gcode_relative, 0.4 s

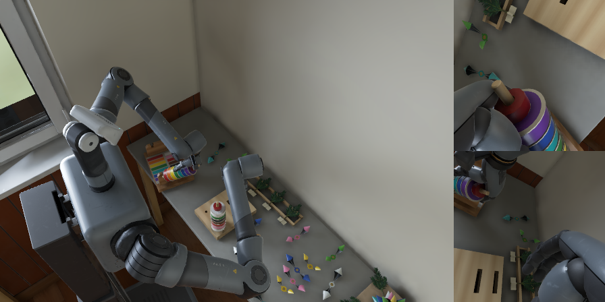R 506 26 267, 0 -14 -99, 35 93 -13, 43, tips 16 17 123, 26 76 125, 6 77 124, -15 77 121. L 357 275 153, -64 31 -70, -75 -11 65, 49, tips 20 -13 124, 27 -80 124, 6 -77 124, -15 -71 121. Camera 68 -662 1479, 29 55 -78, 88 -48 -1

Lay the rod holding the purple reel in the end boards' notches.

T1 G91 G1 X-0.1 Y0.2 Z0.0 A0.0 B0.0 C0.0 S42.9
T2 G91 G1 X-5.3 Y3.6 Z-27.7 A2.0 B0.3 C0.4 S33.9
T2 M100 (ring) 0.1 1.9 0.2
